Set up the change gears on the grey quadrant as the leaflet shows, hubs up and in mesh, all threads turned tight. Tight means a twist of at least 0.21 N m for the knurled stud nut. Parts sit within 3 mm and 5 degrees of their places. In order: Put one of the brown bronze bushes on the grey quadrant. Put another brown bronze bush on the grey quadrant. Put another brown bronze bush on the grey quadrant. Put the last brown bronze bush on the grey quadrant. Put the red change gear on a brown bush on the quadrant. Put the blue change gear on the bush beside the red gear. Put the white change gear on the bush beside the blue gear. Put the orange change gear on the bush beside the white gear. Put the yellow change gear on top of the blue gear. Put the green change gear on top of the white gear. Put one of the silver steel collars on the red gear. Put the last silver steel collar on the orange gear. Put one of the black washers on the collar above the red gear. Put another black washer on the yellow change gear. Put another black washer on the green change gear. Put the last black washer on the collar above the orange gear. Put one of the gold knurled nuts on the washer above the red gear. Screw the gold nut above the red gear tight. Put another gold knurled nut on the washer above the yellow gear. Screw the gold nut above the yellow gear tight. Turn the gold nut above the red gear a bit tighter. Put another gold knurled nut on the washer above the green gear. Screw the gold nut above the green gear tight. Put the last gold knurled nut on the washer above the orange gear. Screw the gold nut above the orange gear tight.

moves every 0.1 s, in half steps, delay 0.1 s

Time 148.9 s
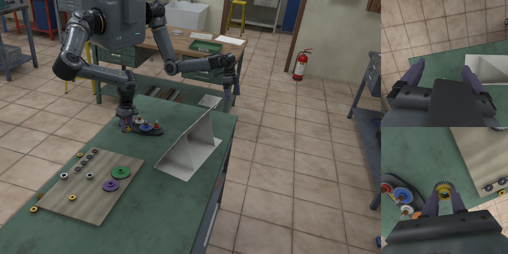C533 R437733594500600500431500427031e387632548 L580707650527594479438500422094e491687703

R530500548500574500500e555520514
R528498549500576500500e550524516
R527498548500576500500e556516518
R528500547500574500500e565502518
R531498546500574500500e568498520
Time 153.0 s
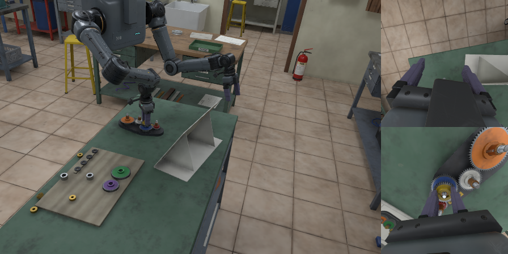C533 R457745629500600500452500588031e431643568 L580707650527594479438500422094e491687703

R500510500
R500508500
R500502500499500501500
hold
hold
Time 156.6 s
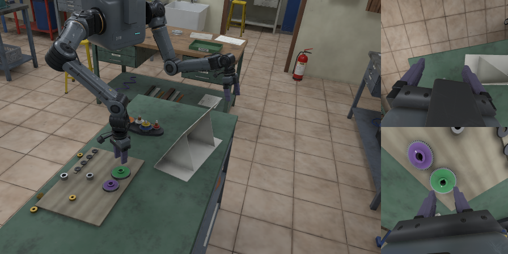C533 R438740534500600501431499573043e383622546 L580707650527594479438500422094e491687703

R501526499
R500516500
R500508500
hold
hold
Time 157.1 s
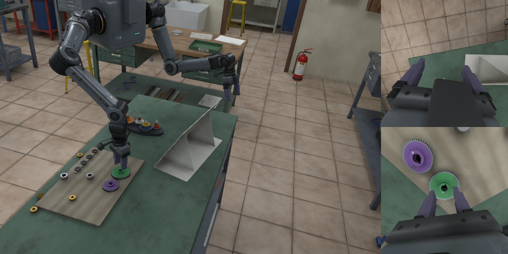C533 R438747533500600500431500572043e385626547 L580707650527594479438500422094e491687703

R500522500
R500542500
R500540503
R500526500500500500460
R500512500500500500460
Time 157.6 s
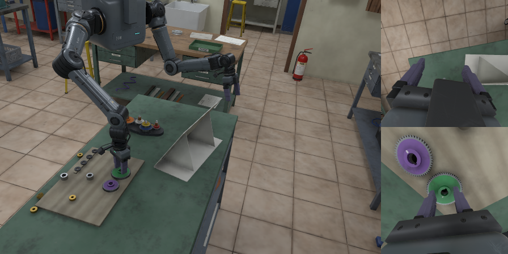C533 R438753533500600501431500573043e388630547 L580707650527594479438500422094e491687703

R500504500500500500460
R500500500
hold
R500500500500500500464
hold
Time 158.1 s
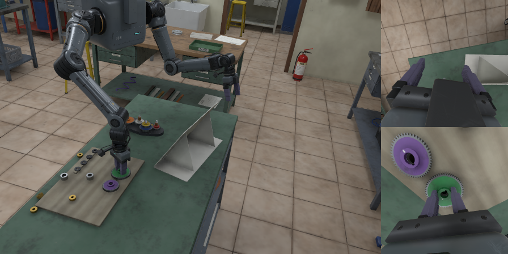C533 R438755533500600501431500572032e389631548 L580707650527594479438500422094e491687703

hold
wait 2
R500474500e494480495
R500446500e481462491
R503414503e470450489
R504396517
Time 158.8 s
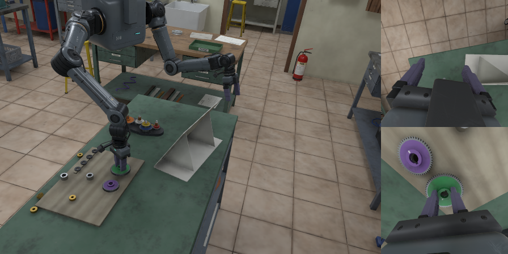C533 R438747534500600500431500573031e387627547 L580707650527594479438500422094e491687703

R506420559
R509458601
R511484625500498500500
R512494628e521504500
R510496627e540510503
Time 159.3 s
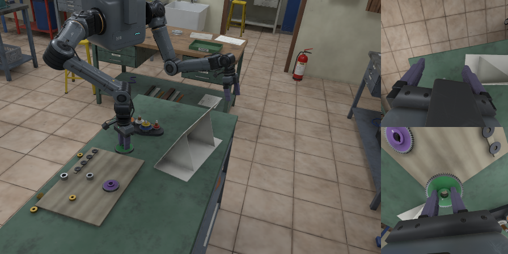C533 R440733557500600500431500572031e380620546 L580707650527594479438500422094e491687703

R510496627e551514506
R510498627e560520508
R510498627e570524512
R512496628e586526521
R512496628501498501500e598528528
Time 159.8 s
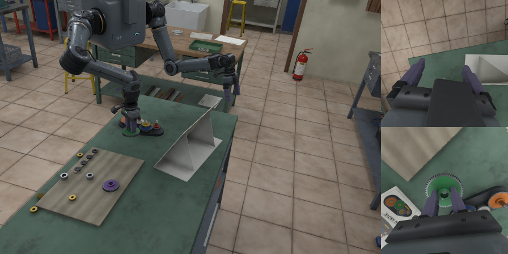C533 R443733592500600500431500572031e395625547 L580707650527594479438500422094e491687703

R512496628e604536542
R510498624e607538555
R510498618e601536561
R509496607501498499500e589534566
R506496589e573526562
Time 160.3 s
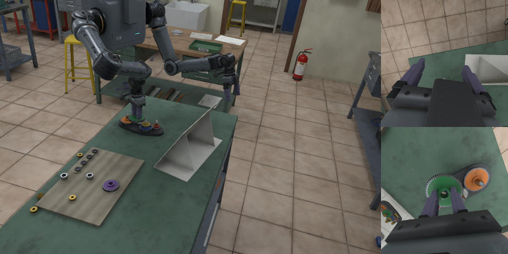C533 R446733627500600500430500571031e424634560 L580707650527594479438500422094e491687703

R505498569e566506556
R506498548e556486545
R503496532e539486532
R501496523
R501496514
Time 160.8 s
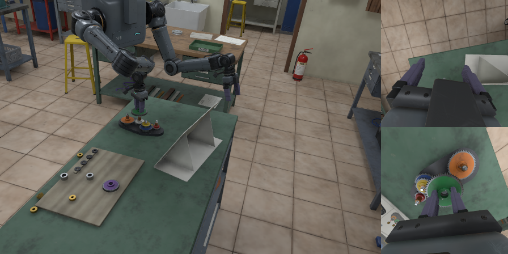C533 R447733642500600500429500571031e440636573 L580707650527594479438500422094e491687703

R502496507
hold
hold
R499498499
R499500499499504501500
R500502500499506501500
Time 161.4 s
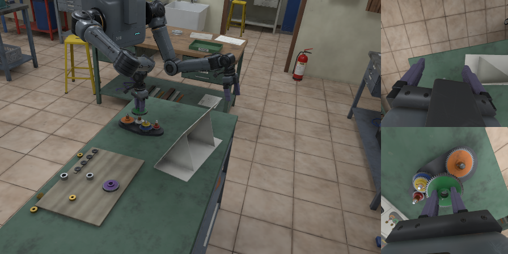C533 R447733643500600500429500571031e442637575 L580707650527594479438500422094e491687703

R500506500
R499508499
R500508497
R501508499
R501508501
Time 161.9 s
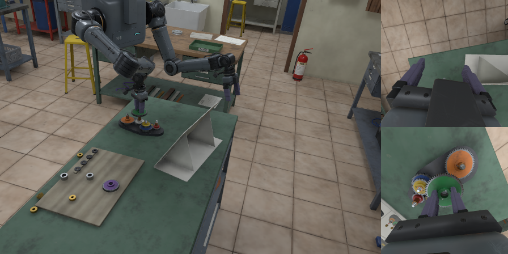C533 R447736643499600500431500573031e441638575 L580707650527594479438500422094e491687703

R500508500
R500508500
R500508500
R500508500
R500506500
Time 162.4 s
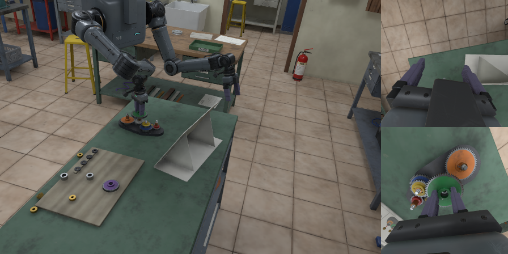C533 R447739643499600500431500573031e441641576 L580707650527594479438500422094e491687703

R500506500
R500508500
R500508500
R501508499
R500508500
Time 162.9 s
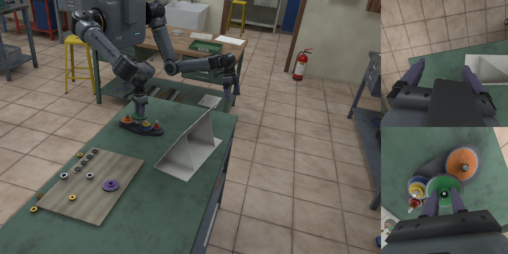C533 R447742643500600500431500573031e440642576 L580707650527594479438500422094e491687703

R500508500
R500508500
R500508500
R500508500
R500508500
